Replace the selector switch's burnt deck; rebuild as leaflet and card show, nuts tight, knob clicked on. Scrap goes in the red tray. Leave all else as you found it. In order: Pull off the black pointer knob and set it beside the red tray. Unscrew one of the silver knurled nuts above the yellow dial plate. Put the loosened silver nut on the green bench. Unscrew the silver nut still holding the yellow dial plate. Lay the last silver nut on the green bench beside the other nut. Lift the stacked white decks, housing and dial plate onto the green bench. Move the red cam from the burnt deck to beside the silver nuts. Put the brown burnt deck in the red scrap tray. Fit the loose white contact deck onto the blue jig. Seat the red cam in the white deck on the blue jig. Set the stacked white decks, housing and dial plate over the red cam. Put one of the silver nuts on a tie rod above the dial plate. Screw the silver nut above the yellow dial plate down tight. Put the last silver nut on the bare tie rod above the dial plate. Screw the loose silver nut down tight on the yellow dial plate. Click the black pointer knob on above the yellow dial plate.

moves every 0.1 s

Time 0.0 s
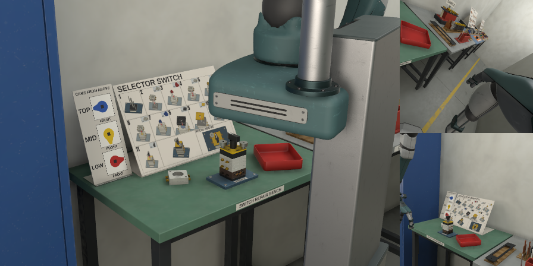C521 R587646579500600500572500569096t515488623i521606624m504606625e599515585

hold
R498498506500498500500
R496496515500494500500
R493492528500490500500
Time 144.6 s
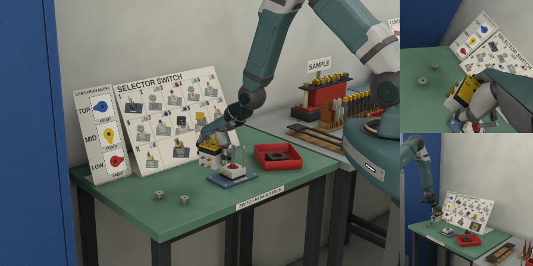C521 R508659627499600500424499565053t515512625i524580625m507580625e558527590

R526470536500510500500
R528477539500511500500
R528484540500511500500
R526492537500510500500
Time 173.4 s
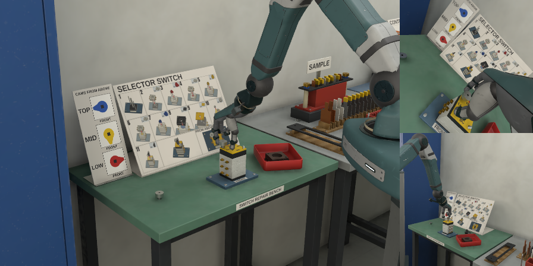C521 R517657645500600500433500575026t515520625i516578626m506543574e566526596

R497499509i498499500
R495499506i500497500
Ri500497500
Ri501497500
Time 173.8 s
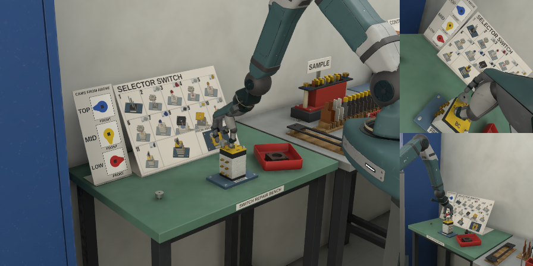C521 R516657648500600500434500575025t515520625i515576626m506543574e566527597

hold
R502500499
R509500498500501500500
R517500496500502500500
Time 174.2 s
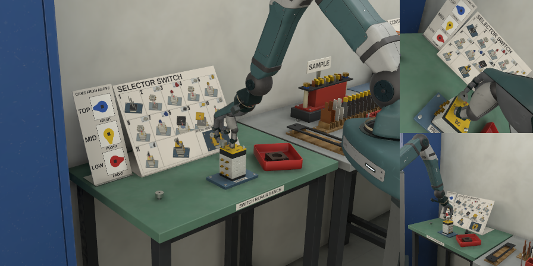C521 R518657647500600500435500576024t515520625i515575626m506543574e566526597

R518500494500502500500
R516501492
R510500490i500495499
R505500488i500494499
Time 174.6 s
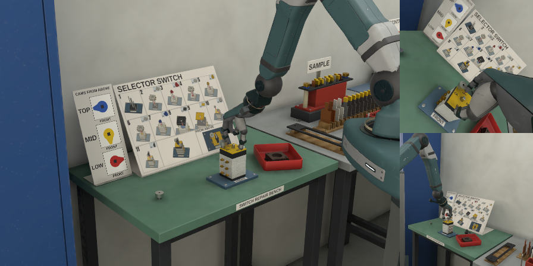C521 R524657644500600500436500577026t515520625i514578626m506543574e569524596

R498500486500498500500i501494499
R492500486500496500500
R485501490500496500500i502498500
R481501495500496500500
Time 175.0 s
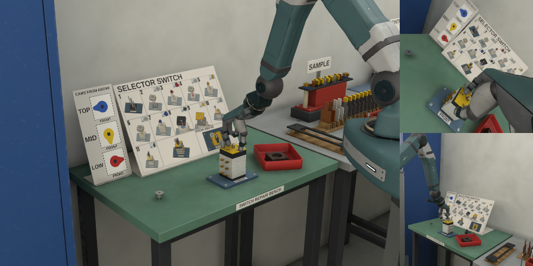C521 R522657640500600500433499575021t515519625i515568624m506543574e567524595

R481501502i501504501
R484501507i500507501
R491501510i499508502
R498500511500501500500i499508501
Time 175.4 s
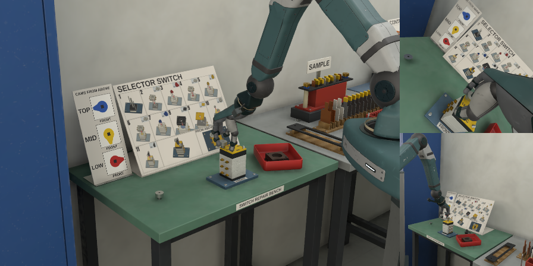C521 R516657642500600500432500573023t515520625i516573625m506543574e565525595

R504500511499502500500
R509500511500503500500i499503500
R513501509500503500500i498501500
R514501505500503500500i498498500
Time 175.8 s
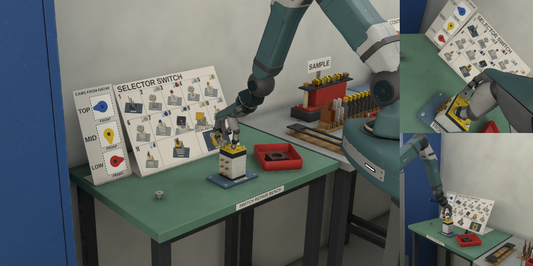C521 R519657646500600500435500576027t515520625i515580626m506543574e566526597

R514500499i499496500
R513500494500502500500i500495500
R510500491i501494499
R505500489500499500500i501494499
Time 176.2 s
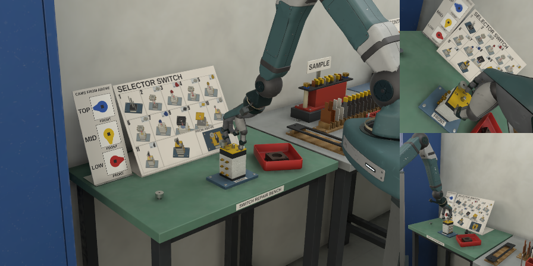C521 R524658644500600500437500577026t515519625i514578626m506543574e568524597

R498500487500497499500i501494499
R491500486500496499500
R485500489500496500500i502498500
R481501495500496500500
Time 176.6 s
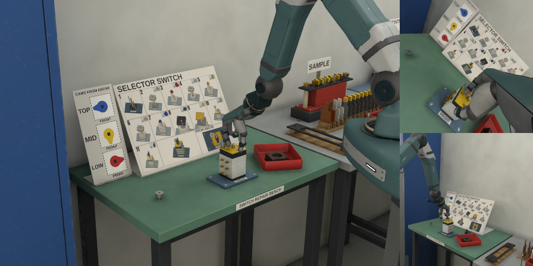C521 R522657639500600500433500575021t515519625i515569624m506543574e567524595

R482501502i501504501
R484501508i500506501
R490500510i499508501
R497500511500501500500i499508501
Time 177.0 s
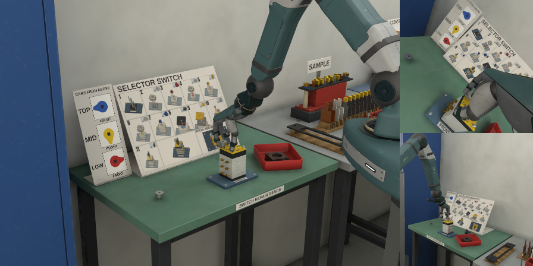C521 R516658642500600500432500573022t515520625i516571625m506543574e565526595

R504500512500503500500i499507501
R509500512500503500500
R512500510500503500500i498501500
R512500507500503500500
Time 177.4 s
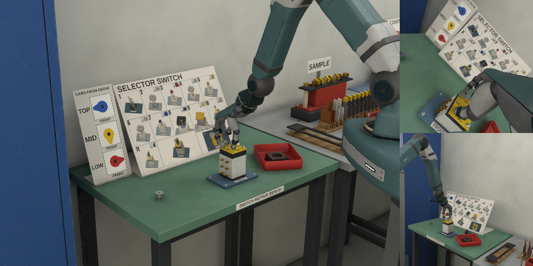C521 R519657646500600500434500576027t515520625i515580626m506543574e566526597

R513501502i499496500
R511500499500502500500i500496500
R504496506i500495500
R494494512
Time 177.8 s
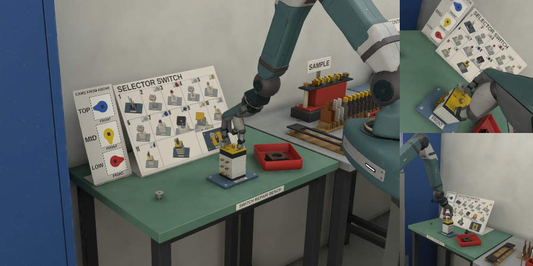C521 R523657647500600500437500578025t515519625i514575626m506543574e568525597

R484495507500498500500i500499500
R478498497500496500500
R481500485500495500500
R488501477500495500500
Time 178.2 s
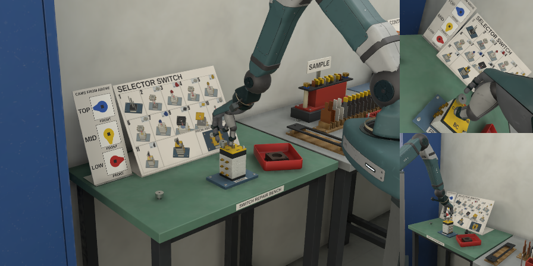C521 R515656647500600500433500574024t515519625i515575626m506543574e566526596

R500503481
R509505487
R508504494
hold
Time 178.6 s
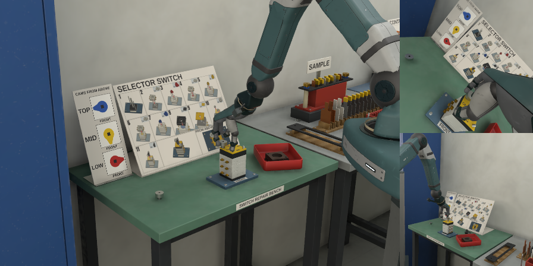C521 R517657641500600500431500573025t515519625i515576626m506543574e565525595

Ri500498499
R501501500
Ri501497499
R500500505500501500500
R500500509500502500500
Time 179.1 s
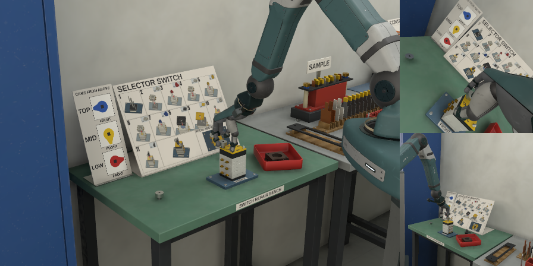C521 R517658641500600500432500573024t515519625i516575625m506543574e565525595

R503500511500502500500i500498500
R507500512500503500500i499499500
R512500512500504500500i498499500
R515500509
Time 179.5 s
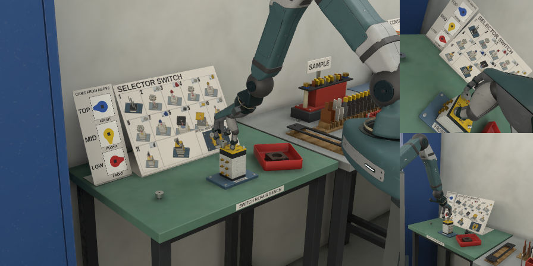C521 R518658645500600500434500575026t515519625i516578626m506543574e566526597

R516500503500503500500i498494500
R513500499
R505496505500502500500i500493500
R495494512i501495499
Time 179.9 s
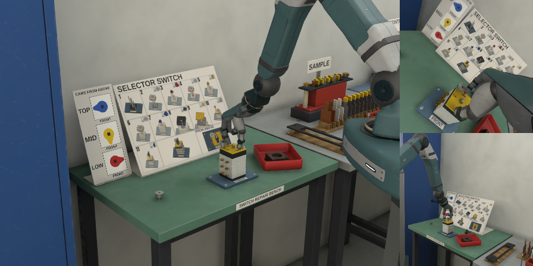C521 R523657647500600500437500578024t515520625i514573626m506543574e568525597

R484495508500498500500i501499500
R478498497500495500500i500502500
R481499485500494500500i500503500
R488501478500495500500
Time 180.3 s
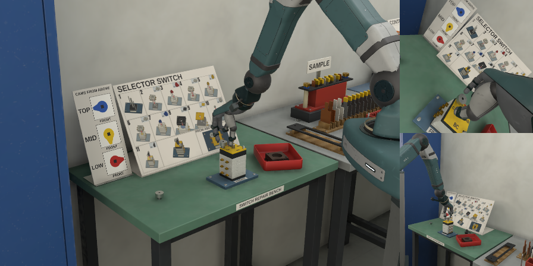C521 R515656646500600500433500574024t515520625i515573625m506543574e566526596

R500503481
R509506488
R508504498500501500500
R502502507500502500500
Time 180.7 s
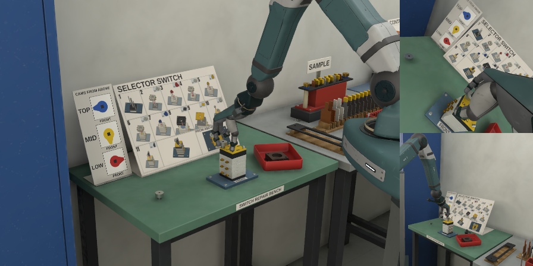C521 R517657641500600500432500573024t515520625i515574625m506543574e565525595

R503501511500502500500
R507500512500503500500
R512500512500504500500
R515501510499504500500i498499500
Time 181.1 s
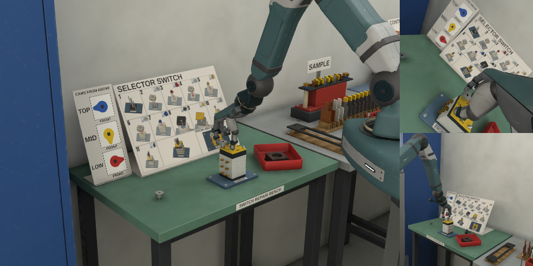C521 R518657645500600500434500575026t515520625i516578626m506543574e566526596

R517501504i498496500
R514499500500502500500i499494500
R505496506i500493500
R495494512500501500500
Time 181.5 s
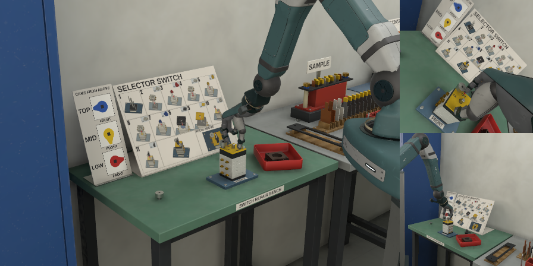C521 R523657647500600500437500577024t515519625i514574626m506543574e568525597

R484496508500498500500
R478498497500496500500i501501500
R481499485500495500500
R489501478500495500500
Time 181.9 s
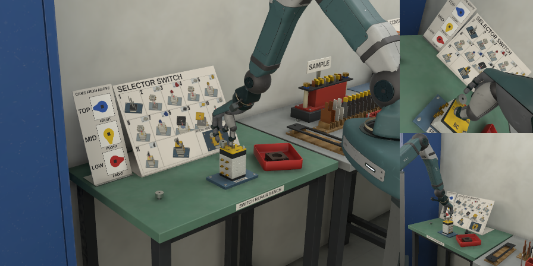C521 R515656646500600500433500574024t515519625i515574626m506543574e566526596

R500503481
R508506488
R507505498500501500500
R503502507500502500500
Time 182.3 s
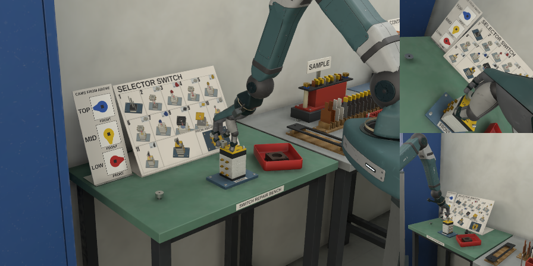C521 R517658641500600500432500573024t515520625i516574626m506543574e565525595

R503500511500502500500
R507500512500503500500
R512500512500504500500i498503500
R516500512500504500500
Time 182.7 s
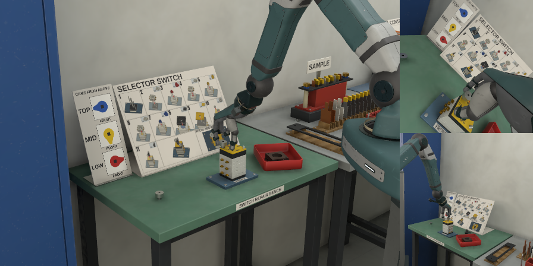C521 R517658644500600500434500575026t515520625i518577626m506543574e566526596

R518500507
R515500502500503500500i497494499
R505497505i498494499
R495494511i499495499
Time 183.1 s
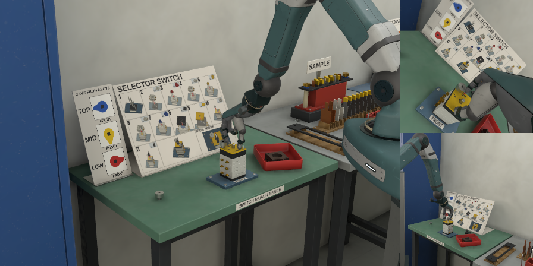C521 R523657647500600500437499578024t515520625i514575625m506543574e568525597

R486498507500498499500i501499500
R482503497500496499500
R487503494500497500500
R495501497
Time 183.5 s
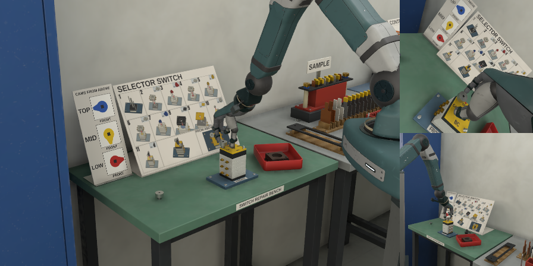C521 R517657647500600500434500575024t515519625i515574625m506543574e566527597

hold
hold
R498500500502496498500t500501500
R497500500505491496500t501506499i501495499m500500499
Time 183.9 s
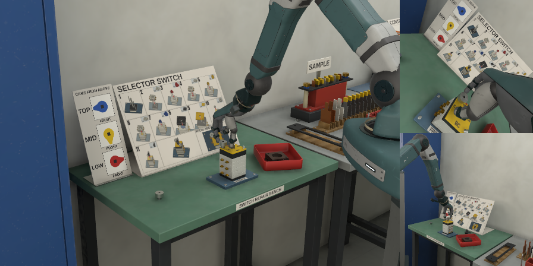C521 R516657647501600501432500574024t515520625i515574625m506543574e565527597

R497501500508484493500t500503500i500497500m500501500
R496501500511480491500t501507499i501494499m500500499
R497501498513479491500t500500501i500500501m500500501
R498501497513480492500t500506499i500495499m500500499
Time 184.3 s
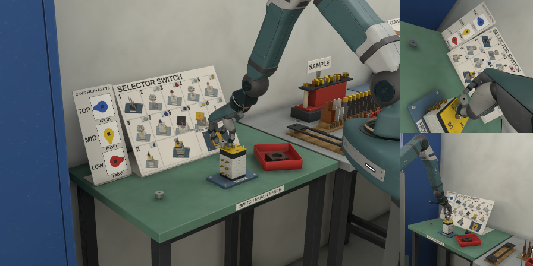C521 R515658648511598518415500553016t516525624i516569625m507543574e564527597

R499501497511485494500t500498500i500501500m500500501
R500501498507490496500t500504500i500496500
R500500499504495498500t499500500i500501501m500500501
Rt500507499i500495499m500500498
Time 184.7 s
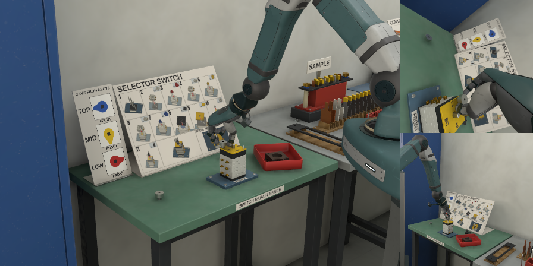C521 R515658648513594531408500538013t515527624i516568625m507543575e563528596

Rt501514496i502487496m500500497
Rt502519494i503482494m500500497
Ri502486496m500500497
R499500500499501500500t502517495m500500497
